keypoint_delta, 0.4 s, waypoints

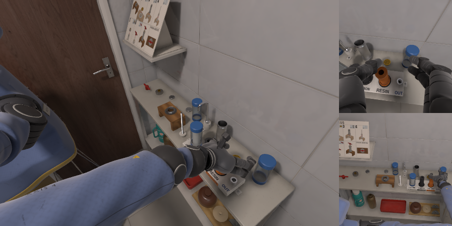R 189 531 368, 65 60 46, 58 0 -82, 69, tips 0 -47 177, 15 45 178, -15 45 178. Base. Camera 716, -6 65 76, 100 9 0

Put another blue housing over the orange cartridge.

R583490483488528484483528470t500499500i500501500m500501500 B500500500
